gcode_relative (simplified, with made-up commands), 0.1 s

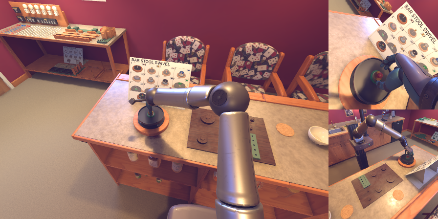R 607 391 111, 2 1 -100, 91 41 2, 45, tips 15 16 124, 24 76 125, 6 77 125, -10 41 64, -22 40 58. Base. Camera 22 173 773, 67 15 -73, 22 -98 0

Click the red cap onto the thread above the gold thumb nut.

G91 G1 X-2.4 Y-1.4 Z16.0 A0.0 B0.0 C0.0 S44.9
M100 (little) 0.0 -0.2 1.2
